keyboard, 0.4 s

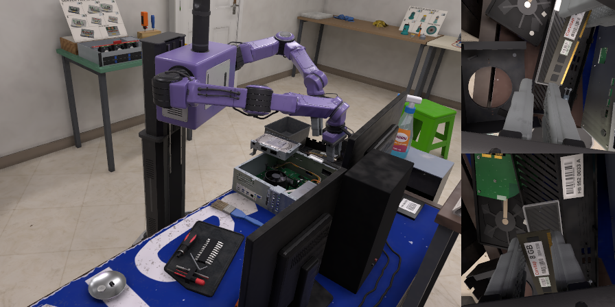R 452 690 1260, 18 98 11, -71 21 -67, 30. L 403 647 1372, 14 94 -31, -69 -13 -71, 16. Base. Camera 1532, 3 49 87, 100 -7 0

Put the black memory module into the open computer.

R> a15 r47 s10 i18 q6 l8 x3 L> d8 r46 s34 k8 e3 j18
